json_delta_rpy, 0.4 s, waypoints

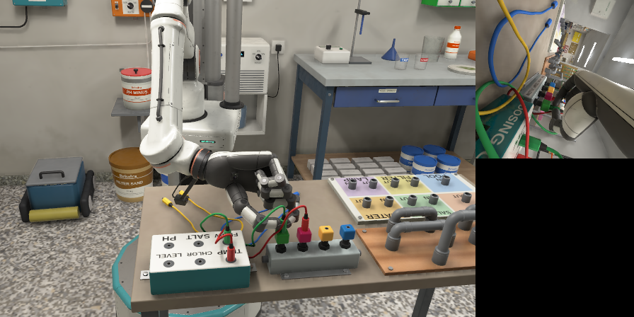R 703 335 98, 75 57 -33, -58 81 8, 0, tips 20 54 154, 26 79 158, 9 64 89, -14 62 79, -31 60 72. Base. Camera 1348 288 547, -90 -7 -43, -9 100 3

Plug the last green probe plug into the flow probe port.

{"arm": {"position": {"x": -0.2, "y": 0.4, "z": -1.8}, "rotation": {"roll": -0.9, "pitch": -0.5, "yaw": 0.0}, "thumb": {"thumb_x": 7.1, "thumb_y": 18.2, "thumb_z": -9.1}, "index": {"index_x": 3.5, "index_y": -20.0, "index_z": -12.0}, "middle": {"middle_x": 0.0, "middle_y": -0.4, "middle_z": -0.7}, "ring": {"ring_x": -0.2, "ring_y": 0.4, "ring_z": -0.4}, "little": {"little_x": 0.8, "little_y": -0.2, "little_z": -0.2}}, "base": {"forward": 0.1, "left": 0.0, "turn_left": 0.0}}
